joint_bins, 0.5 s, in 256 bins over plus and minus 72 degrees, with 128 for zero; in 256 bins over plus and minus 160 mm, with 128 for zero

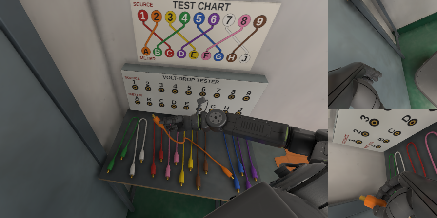R joints 3 67 -31 114 121 -19 65, 458 -186 1105, 20 97 11, 68 -6 -73, 12, tips 13 28 104, 20 52 105, 6 54 105, -9 36 47, -18 35 43. L joints -52 5 0 115 0 -46 0, 123 222 793, -34 7 -94, -94 4 34, 81, tips 13 10 103, 18 -89 104, 3 -90 105, -11 -90 102, -24 -88 86. Torso joints 903. Base. Head -26 47. Camera 122 -36 1573, 61 -30 -73, -43 -90 0

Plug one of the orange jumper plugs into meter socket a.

145 110 115 120 34 122 249 0 128 128 128 128 128 128 128 128 128 128 128 128 128 128 128 128 128 128 128 128 128 128 255 128 128 128 128 128 128 128 128 128 128 128 128 128 128 128 128 128 128 128 128 128
